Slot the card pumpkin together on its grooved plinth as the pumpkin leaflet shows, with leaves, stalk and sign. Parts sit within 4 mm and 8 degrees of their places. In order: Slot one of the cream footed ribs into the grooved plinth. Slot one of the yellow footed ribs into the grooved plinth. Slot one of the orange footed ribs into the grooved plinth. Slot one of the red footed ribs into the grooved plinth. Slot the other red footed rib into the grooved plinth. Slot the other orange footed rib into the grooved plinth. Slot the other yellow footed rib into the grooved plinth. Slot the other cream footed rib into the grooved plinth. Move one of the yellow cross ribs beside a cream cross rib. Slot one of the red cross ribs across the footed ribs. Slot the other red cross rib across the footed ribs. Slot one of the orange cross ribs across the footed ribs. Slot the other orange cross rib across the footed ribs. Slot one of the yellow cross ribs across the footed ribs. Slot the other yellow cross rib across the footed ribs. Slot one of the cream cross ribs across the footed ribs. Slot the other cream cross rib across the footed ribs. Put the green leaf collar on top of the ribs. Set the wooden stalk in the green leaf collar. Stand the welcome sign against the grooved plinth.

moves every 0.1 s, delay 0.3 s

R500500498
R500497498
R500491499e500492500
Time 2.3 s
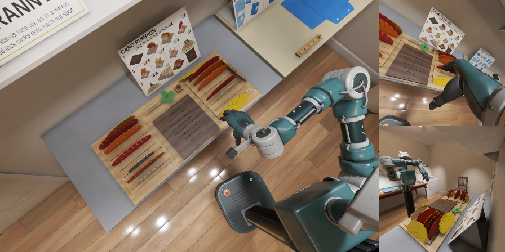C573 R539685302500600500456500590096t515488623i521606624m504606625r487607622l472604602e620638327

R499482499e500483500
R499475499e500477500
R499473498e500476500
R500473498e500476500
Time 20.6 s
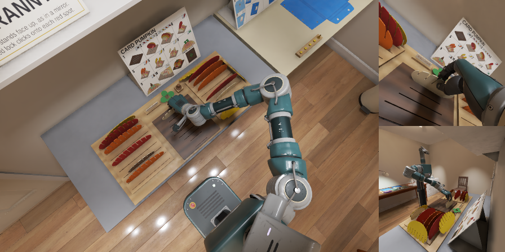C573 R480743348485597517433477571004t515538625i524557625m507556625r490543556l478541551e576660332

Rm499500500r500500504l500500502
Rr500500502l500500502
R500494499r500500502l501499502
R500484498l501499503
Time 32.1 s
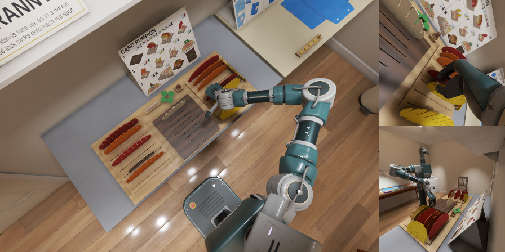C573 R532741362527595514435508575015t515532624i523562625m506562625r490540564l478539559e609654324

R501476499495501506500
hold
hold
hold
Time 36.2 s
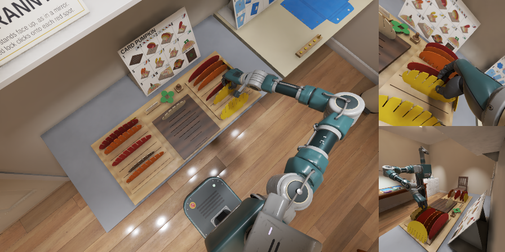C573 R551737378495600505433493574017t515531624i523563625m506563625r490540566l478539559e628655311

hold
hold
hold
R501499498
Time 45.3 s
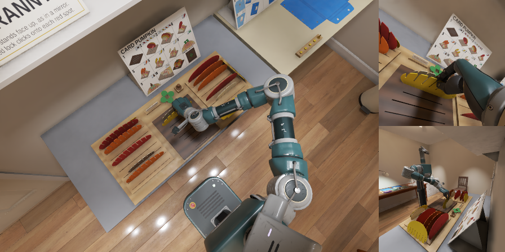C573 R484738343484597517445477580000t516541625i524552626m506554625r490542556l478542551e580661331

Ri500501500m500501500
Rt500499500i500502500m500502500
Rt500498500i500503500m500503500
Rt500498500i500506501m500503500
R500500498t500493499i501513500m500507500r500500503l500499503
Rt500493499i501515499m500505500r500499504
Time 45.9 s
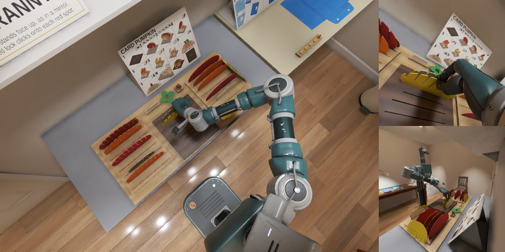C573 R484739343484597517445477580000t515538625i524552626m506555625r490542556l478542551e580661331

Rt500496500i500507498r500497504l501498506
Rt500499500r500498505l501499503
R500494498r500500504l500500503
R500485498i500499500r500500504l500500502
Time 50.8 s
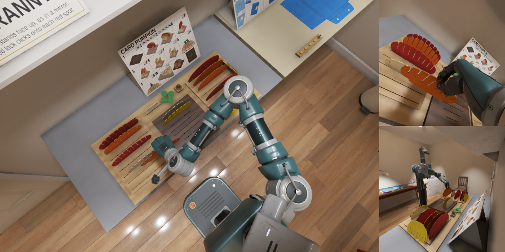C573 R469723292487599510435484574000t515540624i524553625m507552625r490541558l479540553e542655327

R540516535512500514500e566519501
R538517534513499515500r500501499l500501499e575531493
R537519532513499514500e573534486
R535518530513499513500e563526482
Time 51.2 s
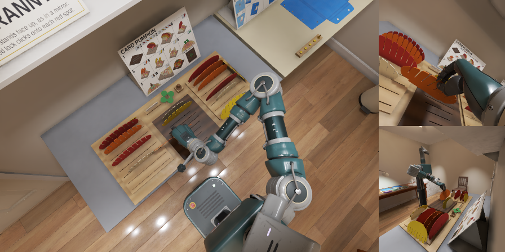C573 R486725309470592525440461570000t515540624i524553625m506552626r490542557l478541552e567658332

R526515522510499510500e543515485
R517510514507499506500
R507504507504499503500
hold
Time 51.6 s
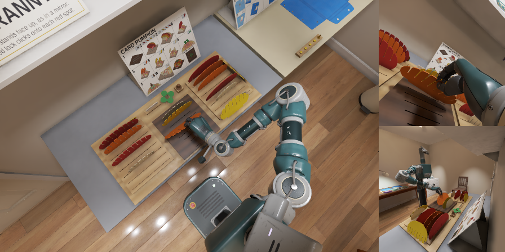C573 R500733323454579540448440561000t515540624i524553625m506552626r490542556l478542551e595669328

hold
hold
hold
R500503499503497500500
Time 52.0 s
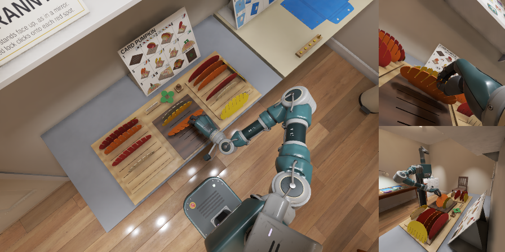C573 R502734326450576543450435557000t515540624i524553625m506552626r490542556l478542551e601671325

R500507498506494500500e507505497
R501508498506493500500e509506495
R500505499504495500500e509504496
R498502502
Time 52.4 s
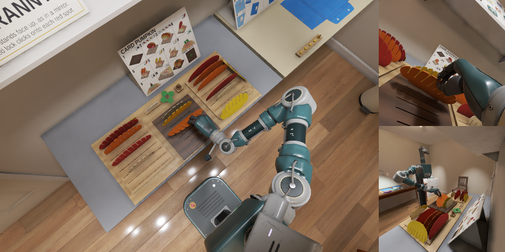C573 R502735326449574543449433554000t515540624i524553625m506552626r490542556l478542551e601671325

R494501503
R492501503501502500500
R491501501502504498500
R490502501502507495500t500512496m500493496r499501500
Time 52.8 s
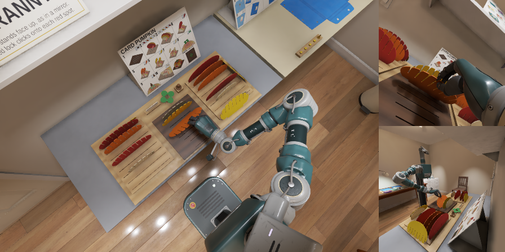C573 R502737326447572544446431548000t515540624i524553625m506552626r490542556l478542551e603673324

R488501502501507493500
R488498506496505490500
R489494510491502489500
R489493513487501488500e496476507
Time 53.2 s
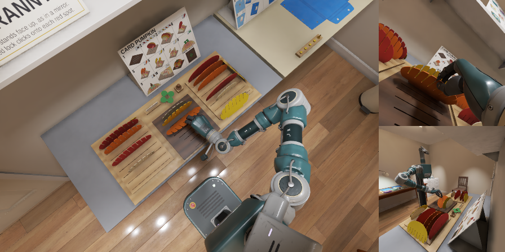C573 R498738328453574549446432550000t515540624i524553625m506551625r490543556l478542551e598675325

R488494514485500488500
R487496514485500487500
R487498513485500487500
R488499512487500489500
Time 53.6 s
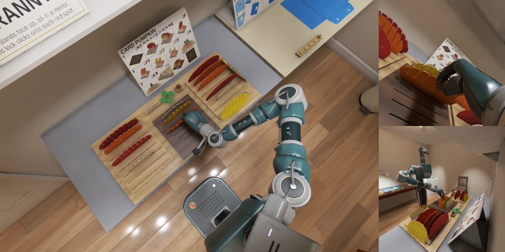C573 R494737332467586539438449560000t515540624i524553625m507552625r489543556l478542551e594671327

R489501510490500492500
R494502505494500495500
R498502501
hold
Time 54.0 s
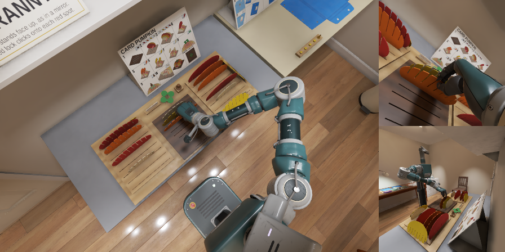C573 R489736337482596521431472567000t515540624i524553625m507552625r489543556l478542551e589662330

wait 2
Rt500506498i499497499m499496498
Rt500501500i500499500m500499500
Rt500499500i500501500m500501500
Rt500498500i500502500m500502500
Rt500498500i500502500m500502500
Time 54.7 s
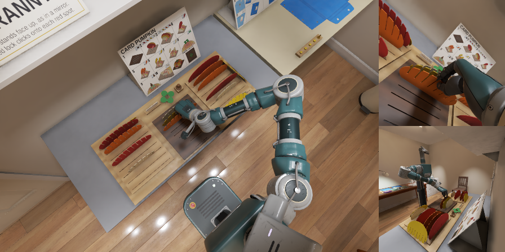C573 R488736339485597518431477568000t515540624i524553625m506552625r489543556l478542551e587660331

Rt500497500i500503500m500503500
Rt500494500i500506500m500508500r500498503l501498502
Rt500495500r500499503l500499503
Rr500498507l501498506
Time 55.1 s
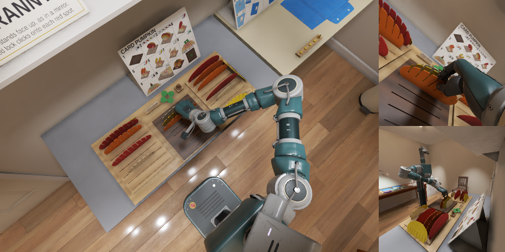C573 R488737338485597518431477568002t515537624i524556625m506554626r489543556l478542551e587660330

Ri500502500r500500504l500499504
R500495498e499496500
R500486498r500500502l500500502e501491500
R496477496e500486501
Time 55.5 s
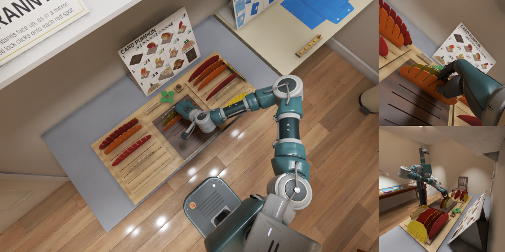C573 R488737338485597518431477568014t515532624i524561625m506562626r490541561l478540555e587661330

R490472492r500500502
R479473484498501499500r500500502l501500501
R467478477497501497500l501500501
R460486472497501496500e451492504
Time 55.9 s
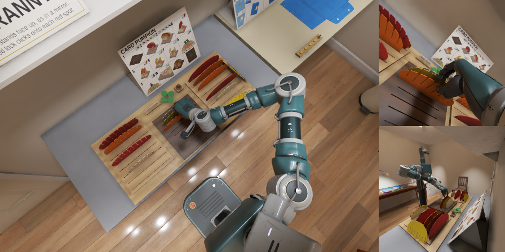C573 R488731338485597518431477568015t515532624i524562625m506562626r490541564l478540558e587657331

R457490470497501497500r500499501l500499501
R457493469496502497500
R457496469496502497500
R456498469497501497500
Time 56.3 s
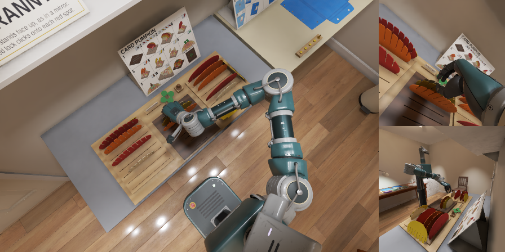C573 R474723328489598514431482570015t515532624i524562625m506562626r490541565l479540559e574653332

R456500469497501498500e446498487
R457502468497501498500e448497484
R457503469497501498500e451501481
R458505469496502497500e453508478
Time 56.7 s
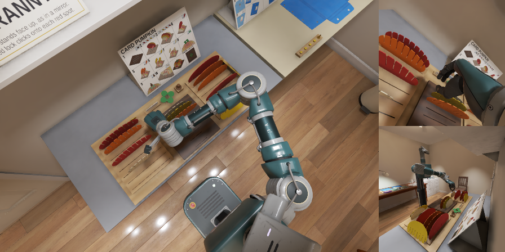C573 R457722316493599509432489572015t515532624i524562625m506562626r490540566l478539560e553654330

R458506469496502497500e455510475
R462508471497501498500e460509475
R468508475498501499500
R478511483498501499500
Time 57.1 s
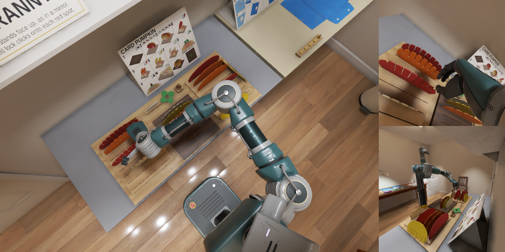C573 R439724303497600504433495574015t515532624i524562625m506562626r490540566l478539560e532654322

R488511491
R497511496
R500506499
hold
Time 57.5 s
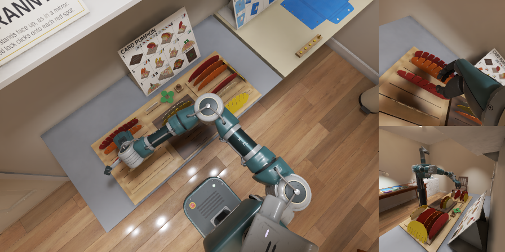C573 R428728294500600500434500575015t515532624i524562625m506562626r490540566l478539560e518658313

hold
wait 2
R501507499t500504500i500495500m500494499
R501515499
R501518498t500504500i500495500m500494500
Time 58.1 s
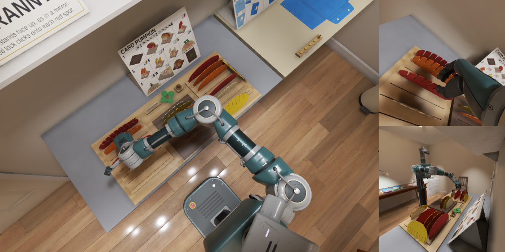C573 R427730294500600500434500575015t515532624i524562625m506562626r490540566l478539560e517660312

R500513499t500504500i500495500m500495500
R501507499t500504500i500495500m500495500
R501502499t500504500i500495500m500495500
Ri500496500m500499500
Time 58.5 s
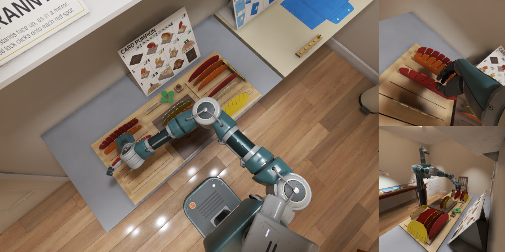C573 R427735294500600500434500575005t515536624i524557625m506556625r490540566l478539560e517663311

Rt501505498i499498499m500498499r500500499
Rt501510496i498496498m499496497r500500497l501501498
Rt502514494i498495497m499494496
Rr500500497l501501497
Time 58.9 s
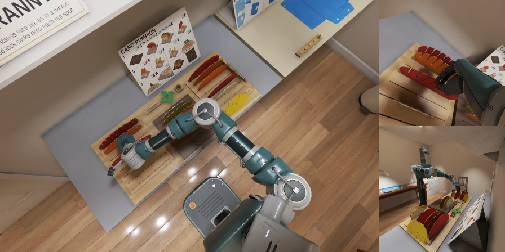C573 R427736294500600500434500575000t515538625i524552626m507553626r490540566l478539560e517664311

R501500499i499494498m500493497r500500497
Rt501512496l501500498
Rr500500497l500500498
Rl500500498
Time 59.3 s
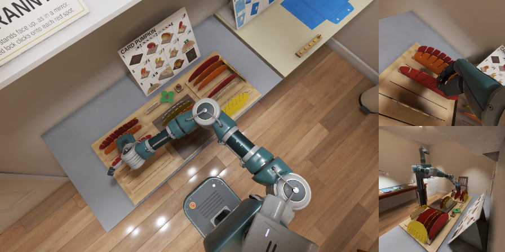C573 R427737294500600500434500575000t515540623i523552625m506552625r490540563l479540557e517664311

hold
R500495499r500501497l500501498
R501487499e499490501
R507477500501500501500
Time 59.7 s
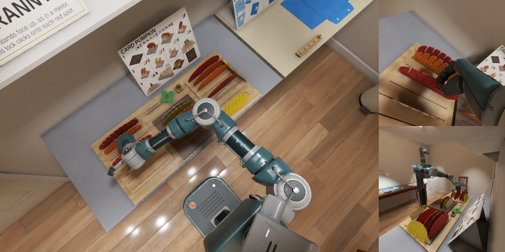C573 R428737294500600500434500575000t515539624i524552625m507552625r490540560l479540554e517664311

R518470502r500501498l500501498
R531470506502500501500
R542475510502500502500
R549482513503500503500r500502499e542485526
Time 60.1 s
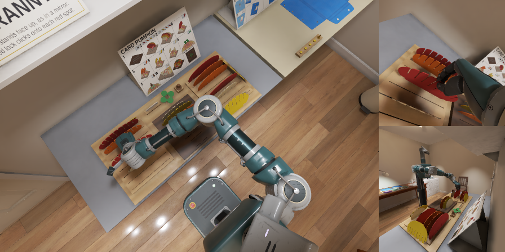C573 R429731294499600501434499575000t515539624i524552625m507552625r490541557l478541553e518660312

R552487514504500505500e546488524
R552492514506500506500e549493522
R552496516507500508500e552499519
R551501518509499509500e554504516
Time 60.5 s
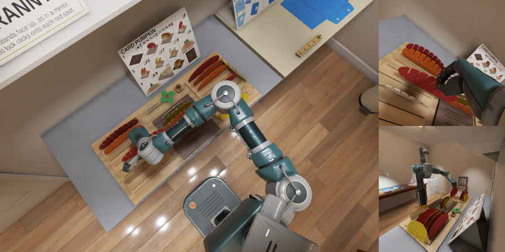C573 R447721299495600505434493575000t515540624i524552625m507552625r490543556l478542551e531654322

R551506519511499511500
R552512517512500512500
R552515515512500513500e558519504
R551517513512499513500e558519499
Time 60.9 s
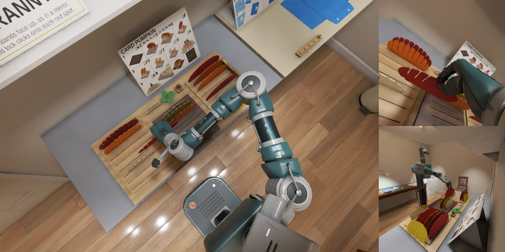C573 R467720307482597515435477573000t515540624i524552625m507552625r490543556l478542551e552652330

R550518512512499513500e562525493
R549519511512499513500e569533485
R546519510512499512500e566530480
R539516508510499509500e554521479
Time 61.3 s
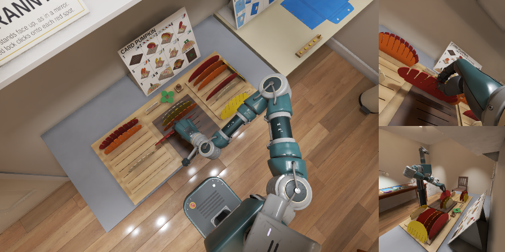C573 R488726315464588531442453567000t515540624i524552625m507552625r490543556l478542551e576660332

R527512505507499507500e536513483
R515507502505499504500e520506490
R506503501e508501496
hold
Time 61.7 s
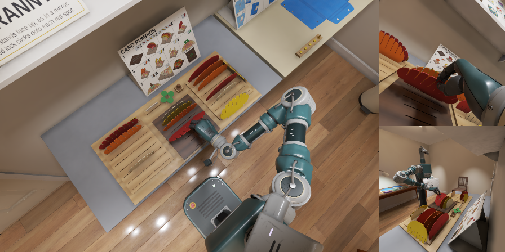C573 R505732320451577542449436558000t515540624i524552625m507552625r490543556l478542551e601671325

hold
hold
hold
hold
